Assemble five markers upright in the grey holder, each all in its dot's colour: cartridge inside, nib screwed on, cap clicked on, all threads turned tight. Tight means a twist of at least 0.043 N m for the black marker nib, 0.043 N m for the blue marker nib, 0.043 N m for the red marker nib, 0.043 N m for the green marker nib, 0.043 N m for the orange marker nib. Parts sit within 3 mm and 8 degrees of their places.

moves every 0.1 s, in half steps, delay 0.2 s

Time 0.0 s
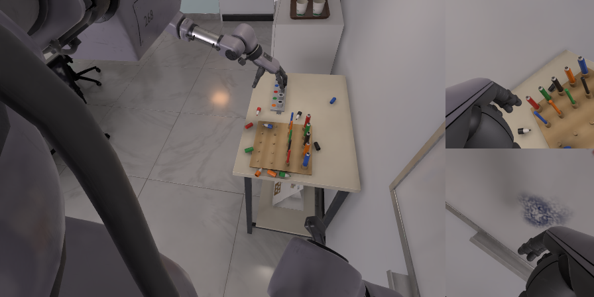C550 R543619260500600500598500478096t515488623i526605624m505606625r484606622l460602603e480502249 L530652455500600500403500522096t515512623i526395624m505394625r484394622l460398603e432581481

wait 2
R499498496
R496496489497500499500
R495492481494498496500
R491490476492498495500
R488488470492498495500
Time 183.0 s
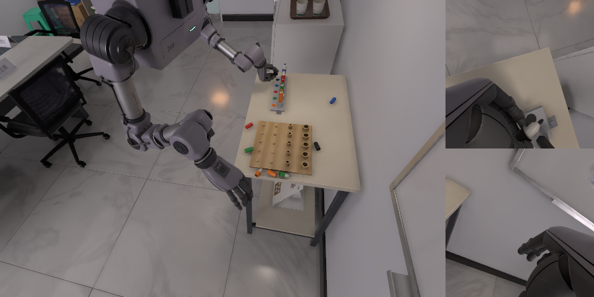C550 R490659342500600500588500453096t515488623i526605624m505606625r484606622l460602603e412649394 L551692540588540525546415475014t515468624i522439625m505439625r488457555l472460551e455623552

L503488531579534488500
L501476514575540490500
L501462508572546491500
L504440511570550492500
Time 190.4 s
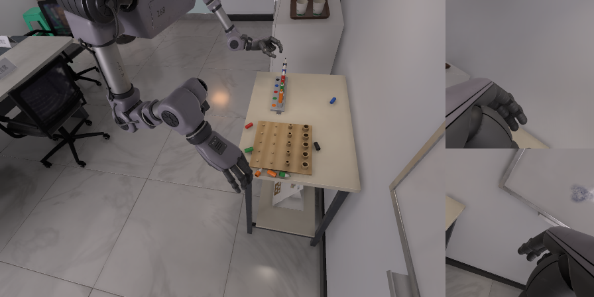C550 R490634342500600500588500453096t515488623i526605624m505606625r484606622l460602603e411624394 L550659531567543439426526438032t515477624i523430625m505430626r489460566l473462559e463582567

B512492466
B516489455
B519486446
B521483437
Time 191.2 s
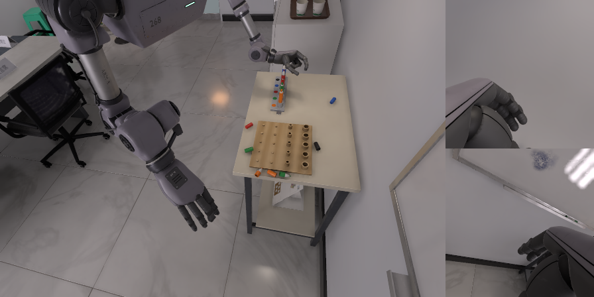C550 R464634315500600500571500430096t515488623i526605624m505606625r484606622l460602603e403624388 L575659480547543423412526461032t515477624i523430625m505430626r489460566l473462559e501582538

B527478420
B526479420
B525480425
B523482432
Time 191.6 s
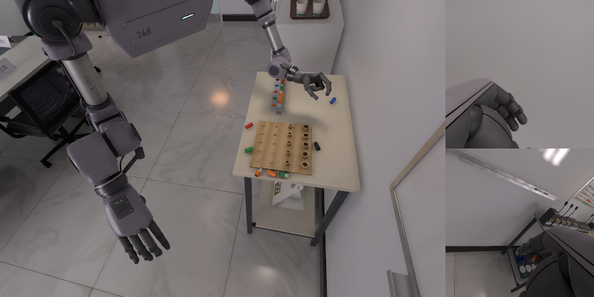C550 R436634299500600500552500415096t515488623i526605624m505606625r484606622l460602603e394624384 L584659432527543414405526484032t515477624i523430625m505430626r489460566l473462559e526582507

B521484439
B518486446
B514489456
B511492467
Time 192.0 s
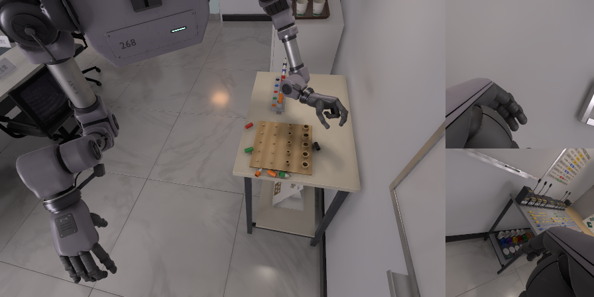C550 R413634292500600500535500407096t515488623i526605624m505606625r484606622l460602603e387624383 L582659395510543410403526501032t515477624i523430625m505430626r489460566l473462559e540582480

B507495478
B504497489
hold
hold
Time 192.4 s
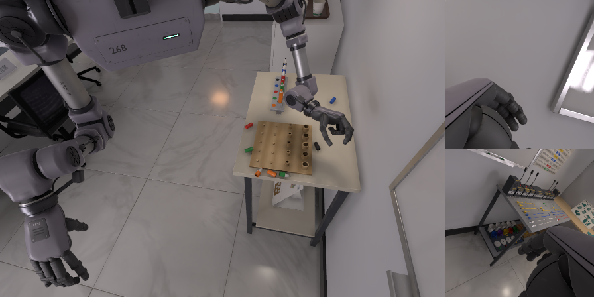C550 R404634290500600500529500404096t515488623i526605624m505606625r484606622l460602603e385624383 L580659382504543410404526508032t515477624i523430625m505430626r489460566l473462559e544582469

hold
hold
hold
L492506501490486513500t500499500
L484514504479472528500
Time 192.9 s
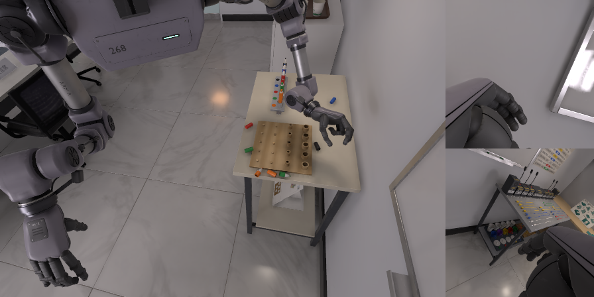C550 R404634291500600500529500404096t515488623i526605624m505606625r484606622l460602603e385624383 L580659382504543410404526508032t515477624i523430625m505430626r489460566l473462559e544582469

L474522504467460543500
L471524503459450550500
L469526503456446554500
L468524502456448552500
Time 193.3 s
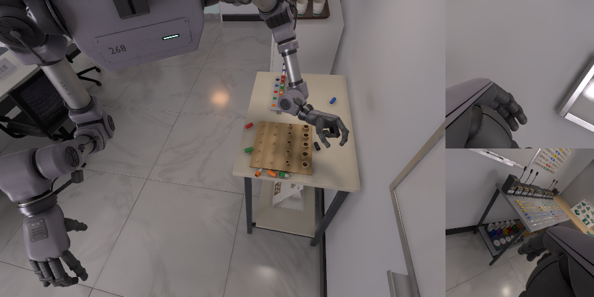C550 R404634291500600500529500404096t515488623i526605624m505606625r484606622l460602603e385624383 L577662382516529406401503484031t515476624i523430625m505430626r489460566l473462559e530591470

L468524502456446552500
L468524502454446552500
L468522500455448550500
L470522499455446550500
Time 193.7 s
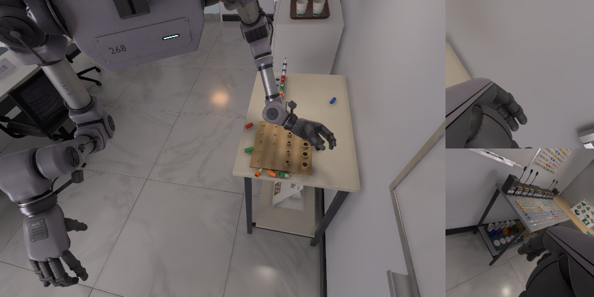C550 R404634291500600500529500404096t515488623i526605624m505606625r484606622l460602603e385624383 L572665383542512410418463457031t515476624i523430625m505430626r489460566l473462559e515598468

L469520497455444550500
L469520497454444548500
L471518496454442548500
L473518498456442547500
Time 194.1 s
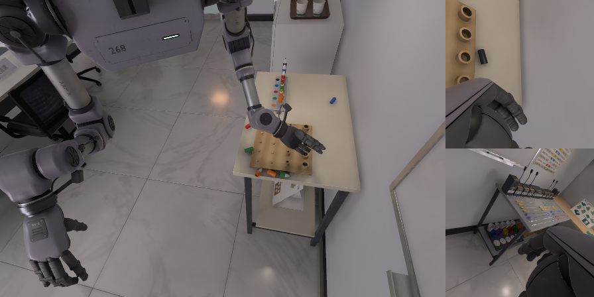C550 R404634291500600500529500404096t515488623i526605624m505606625r484606622l460602603e385624383 L566670384574506433464420453031t515476624i523430625m505430626r489460566l473462559e495606462

L473518496459442548500
L473516496459440548500
L474516495459438548500
L477514496461438549500
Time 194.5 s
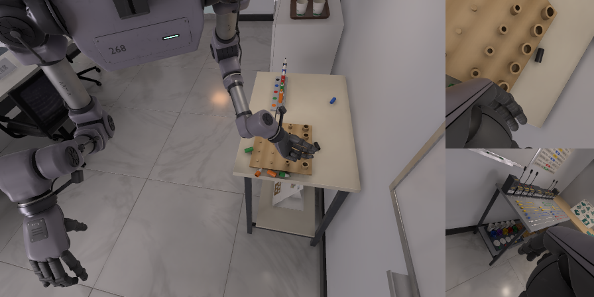C550 R404634291500600500529500404096t515488623i526605624m505606625r484606622l460602603e385624383 L561675384592519465511404476031t515476624i523430625m505430626r489460566l473462559e487610456

L478514498464438551500
L480514497466438550500
L480514499468438549500
L483514500471436552500
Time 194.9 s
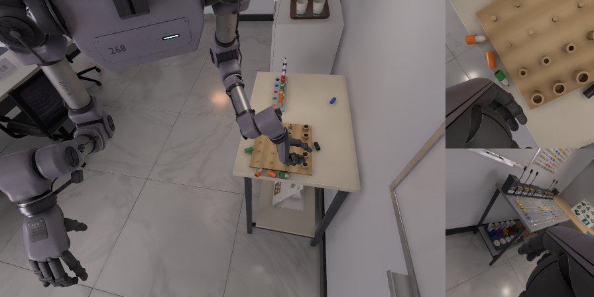C550 R404634291500600500529500404096t515488623i526605624m505606625r484606622l460602603e385624383 L556678385590543494544411511031t515476624i523430625m505430626r489460566l473462559e490611454

L484514502472436554500
L486514501474436555500
L484516504477436556500
L487518505479438557500
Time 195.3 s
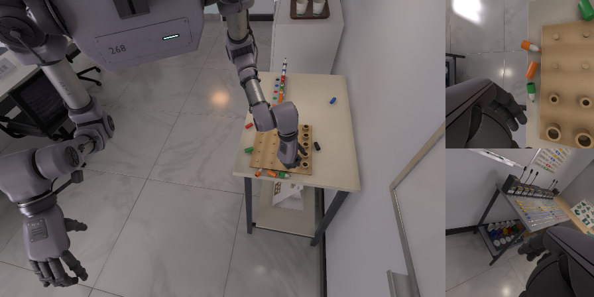C550 R404634290500600500529500404096t515488623i526605624m505606625r484606622l460602603e385624383 L550683385560577520557441557031t515476624i523430625m505430626r489460566l473462559e512607459

L488520507483438560500
L490520506485438562500
L491522506487442561500
L490528508488446558500
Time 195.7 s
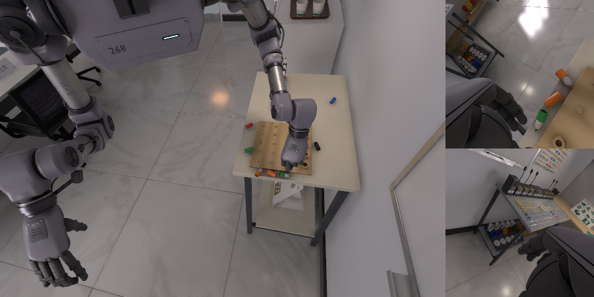C550 R404634291500600500529500404096t515488623i526605624m505606625r484606622l460602603e385624383 L545687386518595525545469584031t515476624i523430625m505430626r489460566l473462559e529598463

L497534508493460542500
L500536504496478523500
L498526501498490511500
hold
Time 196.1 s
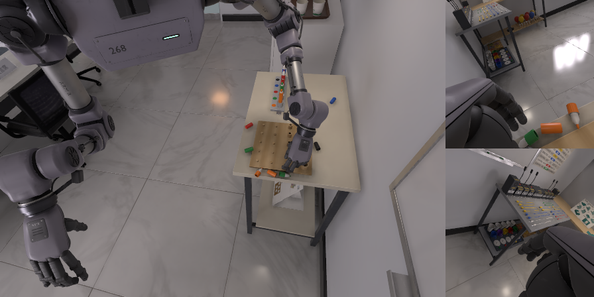C550 R404634291500600500529500404096t515488623i526605624m505606625r484606622l460602603e385624383 L542693387471594516518489598031t515476624i523430625m505430626r489460566l473462559e541594460

hold
hold
hold
hold
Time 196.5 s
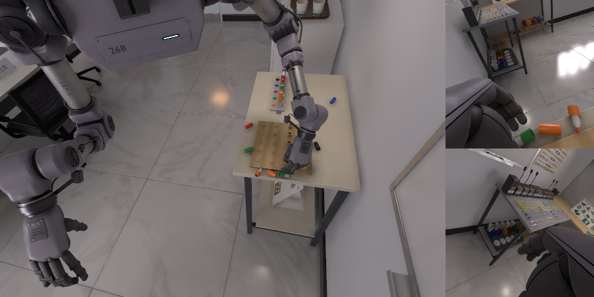C550 R404634291500600500529500404096t515488623i526605624m505606625r484606622l460602603e385624383 L541695387468594515516490598031t515476624i523430625m505430626r489460566l473462559e540594460

L499510486501502502500
L496522474
L494534472
L493540488500502500500
L493540498
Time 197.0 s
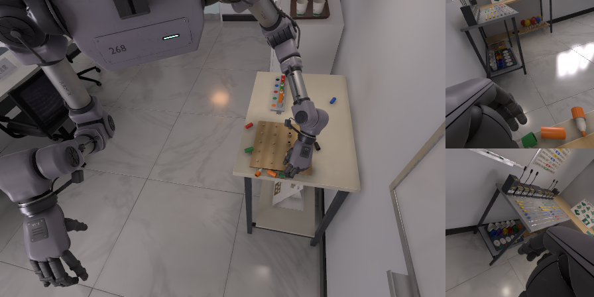C550 R404634290500600500529500404096t515488623i526605624m505606625r484606622l460602603e385624383 L541698383467593515517490598031t515476624i523430625m505430626r489460566l473462559e538598457

L494534500
L496520500
hold
hold
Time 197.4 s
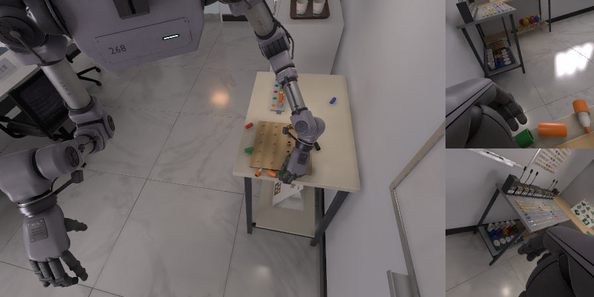C550 R404634290500600500529500404096t515488623i526605624m505606625r484606622l460602603e385624383 L539706383467593515517490598031t515476624i523430625m505430626r489460566l473462559e533605452

hold
L499506503504500499500
L499508503506502500500
L498508501504502500500
L498508501502500499500
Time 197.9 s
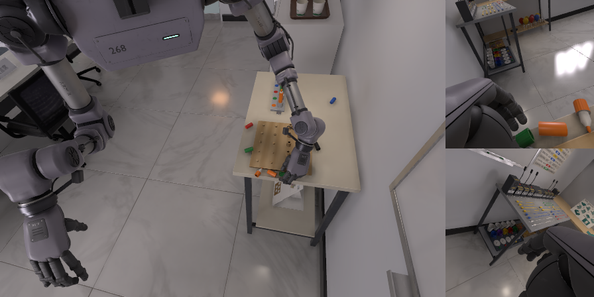C550 R404634291500600500529500404096t515488623i526605624m505606625r484606622l460602603e385624383 L540706383468593518518488598031t516476624i523430625m505430626r489460566l473462559e532606451

L497506503t497500500
hold
L497506503500500500500
L496504500506502500500t497500500
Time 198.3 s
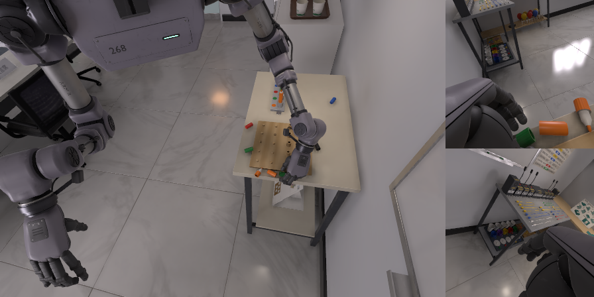C550 R404634291500600500529500404096t515488623i526605624m505606625r484606622l460602603e385624383 L540706383468593520518486597031t516476624i523430625m505430626r489460566l473462559e532607451

L494504496514504499500
L496502495516506498500t497500500
L498502494514504499500
L501500497510502498500
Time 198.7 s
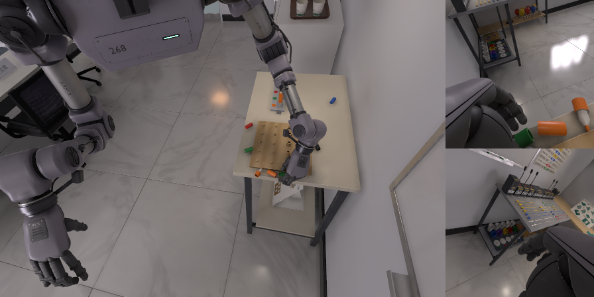C550 R404634291500600500529500404096t515488623i526605624m505606625r484606622l460602603e385624383 L539706383469592525519480596031t515476624i523430625m505430626r489460566l473462559e531608449

Lt501500500
Lt502500500
hold
Lt501498500i500501500m500502500
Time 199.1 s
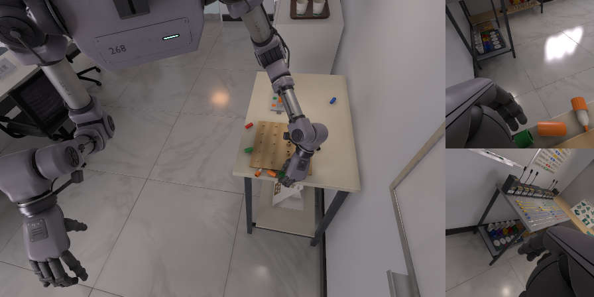C550 R404634291500600500529500404096t515488623i526605624m505606625r484606622l460602603e385624383 L539707382470590532521473594031t513476624i523430625m505430626r489460566l473462559e529610446

Lt501495500i500504500m500506500
hold
L502500499t500496500i500504500m500506500
Lt500496500i500504500m500501499
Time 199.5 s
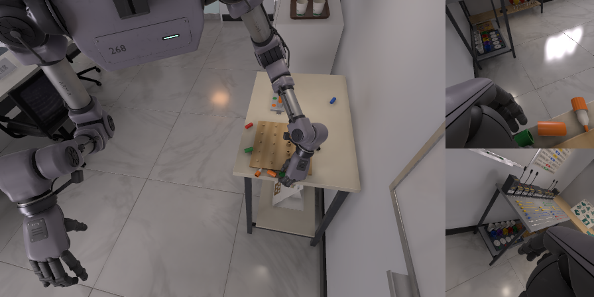C550 R404634291500600500529500404096t515488623i526605624m505606625r484606622l460602603e385624383 L539707382470590532521473594024t515472624i522433625m505434626r489460566l473462559e529610447

Li500504500
Lt500496500i500504500
Lt500501500i500505500
Lt500496499i500502500m500502500r500500499
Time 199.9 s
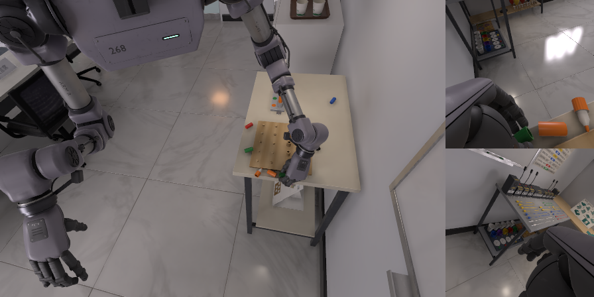C550 R404634291500600500529500404096t515488623i526605624m505606625r484606622l460602603e385624383 L539706382470590532521473594018t515469624i522436625m505436625r489460566l473462559e529610446

Lt501490497i500504499m500505499r500500497l500500498
Lt502484495i500504498m500507498
Lt502487496i500506498r500500497l500500497
Lt502487496i499508497m500508497r500500497
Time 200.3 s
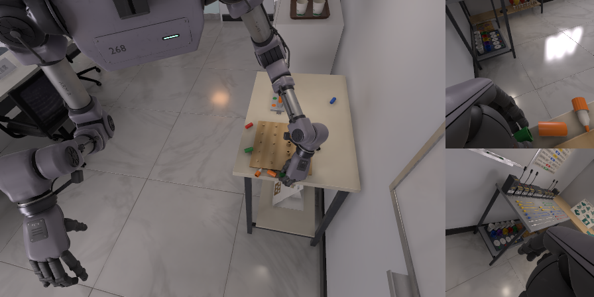C550 R404634290500600500529500404096t515488623i526605624m505606625r484606622l460602603e385624383 L539706382470590532521473594015t515467624i522437626m505436625r489459564l473462558e529610446

Lt502489497i499509497l500500498
Lr500500497l500500498
Lr500500497l500500498
hold
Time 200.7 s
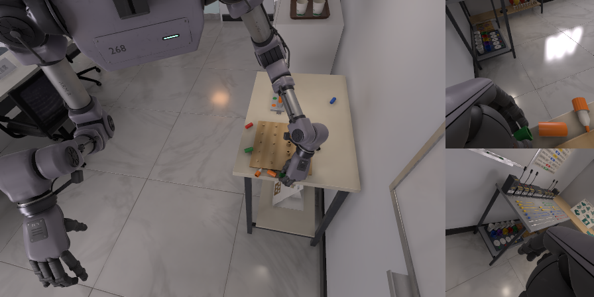C550 R404634290500600500529500404096t515488623i526605624m505606625r484606622l460602603e385624383 L539707382470590532521473594015t515467624i522437625m505437625r489459561l473462555e529610446

L499488503t502488496r500499497l500499498
L499474503
L502464506
L504460511t501487496m500506498r500499499l500499498
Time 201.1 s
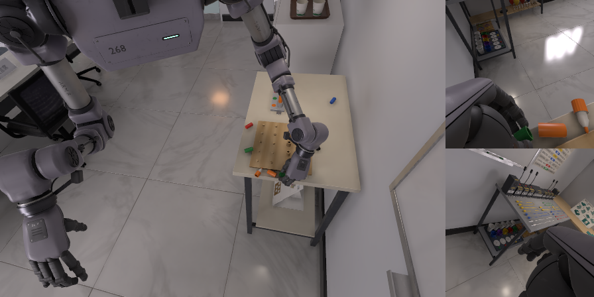C550 R403634290500600500529500404096t515488623i526605624m505606625r484606622l460602603e385624383 L539705382470590532521473594015t515467624i522437625m505438625r488459558l473462553e529610447

L507460523
L507464534
L508470536
L507478529
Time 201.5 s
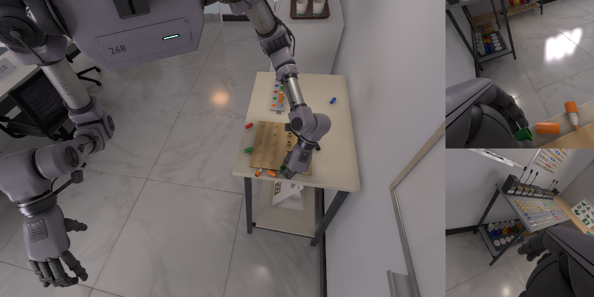C550 R404634291500600500529500404096t515488623i526605624m505606625r484606622l460602603e385624383 L540696387471590532521473594015t515467624i522438625m505438625r488458556l472461551e536601455

L504488516
L500496506
hold
L500500500
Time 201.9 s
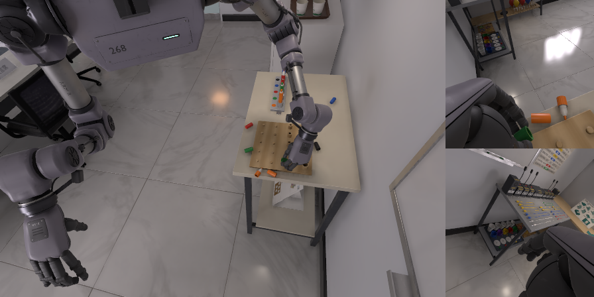C550 R404634291500600500529500404096t515488623i526605624m505606625r484606622l460602603e385624383 L541693391470590532521473594015t515467624i522438625m505438625r488458556l472461551e540595459

hold
hold
L501486513507498497500
L504474533519492495500
L509474567538482487500
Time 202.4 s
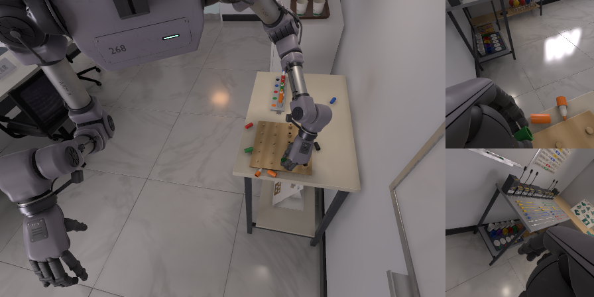C550 R403634290500600500529500404096t515488623i526605624m505606625r484606622l460602603e385624383 L541692391471589534520471594015t515467624i522438625m505438625r488458556l472461551e541594460

L512480596554472479500
L512484618564466473500
L515484627569462467500
L515484627568462460500
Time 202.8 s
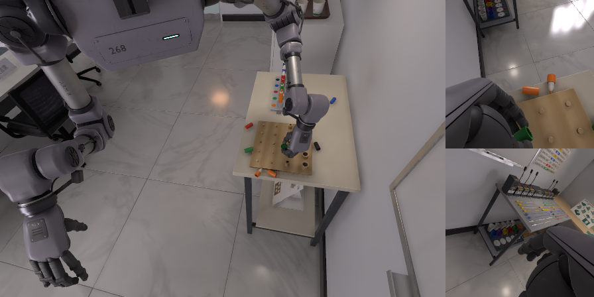C550 R404634291500600500529500404096t515488623i526605624m505606625r484606622l460602603e385624383 L543687411473577558498440580015t515467624i522438625m505438625r488458556l472461551e541587466

L516482629568464454500
L515484632567466450500
L516484633562468446500
L514482636560474440500
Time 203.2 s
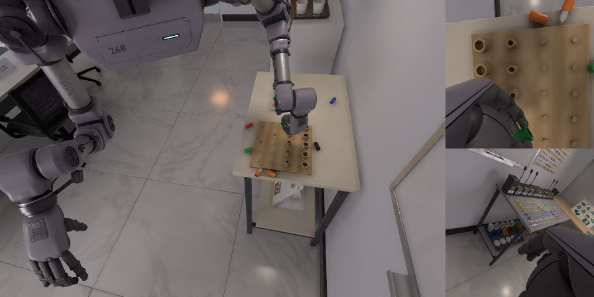C550 R403634291500600500529500404096t515488623i526605624m505606625r484606622l460602603e385624383 L547683434474555579464418545015t515467624i522438625m505438625r488458556l472461551e534587470

L513482637558478434500
L512482635555486431500
L511482633550494431500
L510484631543502429500
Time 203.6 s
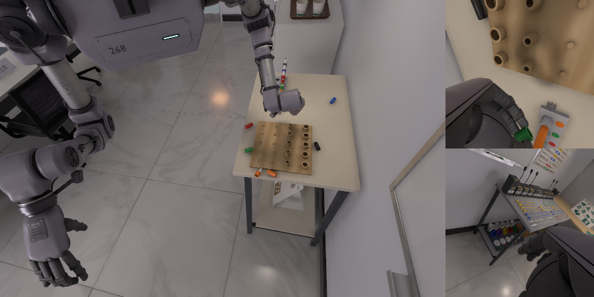C550 R404634291500600500529500404096t515488623i526605624m505606625r484606622l460602603e385624383 L551677467477528593421439499015t515467624i522438625m505438625r488458556l472461551e516592474

L509484632539508429500
L505490612531514441500
L504498588523514455500
L503516552513510473500
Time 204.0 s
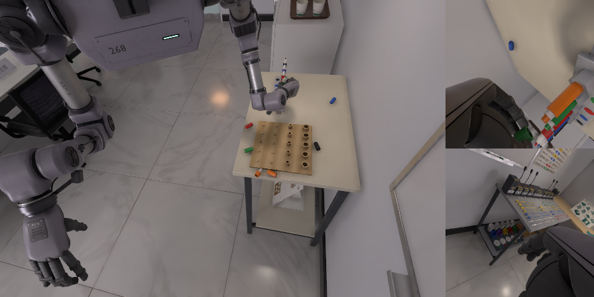C550 R403634291500600500529500404096t515488623i526605624m505606625r484606622l460602603e385624383 L553674490488512599403480490015t515467624i522438625m505438625r488458556l472461551e508594474

L501526523506506487500
L500520504
hold
hold
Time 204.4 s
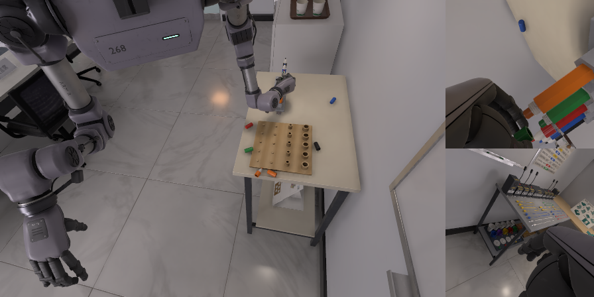C550 R403634290500600500529500404096t515488623i526605624m505606625r484606622l460602603e385624383 L554677499496505600400498496015t515467624i522438625m505438625r488458556l472461551e504599469

hold
L500506500
L503512501
L503514501
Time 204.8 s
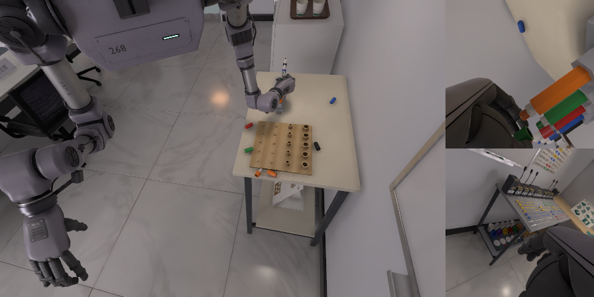C550 R404634291500600500529500404096t515488623i526605624m505606625r484606622l460602603e385624383 L554677500496505600400498496015t515467624i522438625m505438625r488458556l472461551e504599469

L500512500
L499512498
L500514500
L500514500
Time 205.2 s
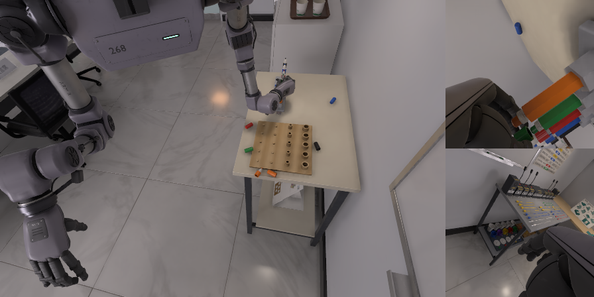C550 R404634291500600500529500404096t515488623i526605624m505606625r484606622l460602603e385624383 L554680500496505600400498496015t515467624i522438625m505438625r488458556l472461551e504601467

L500512500t502488497m500507497r500499499l500499500
L500510500
L500508500
L500506500
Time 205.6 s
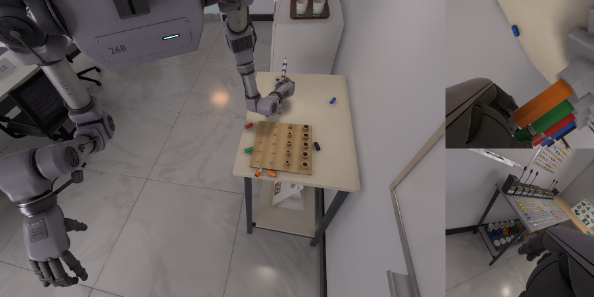C550 R404634291500600500529500404096t515488623i526605624m505606625r484606622l460602603e385624383 L554683500496505600400498496015t515468624i522438625m505438625r488457556l472460551e504604465

hold
hold
hold
L499500498500498500500t501493498i500503499m500503499
Lt501500500i500501500m500501500
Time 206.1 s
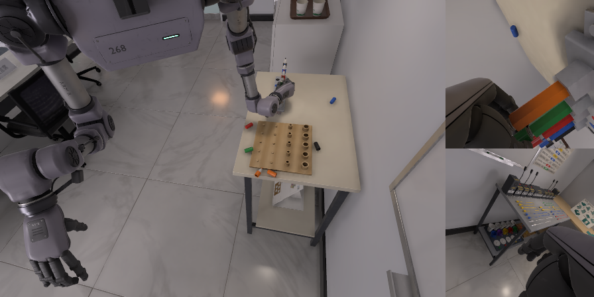C550 R404634291500600500529500404096t515488623i526605624m505606625r484606622l460602603e385624383 L554683500496505600400498496015t515468624i522438625m505438625r488457555l472460551e504604464

L502500499500498500500t500501500i500499500m500499500
L502500499500496500500
Lt500500499i500499500m500498500
L500496500500496500500t500501500i500498500
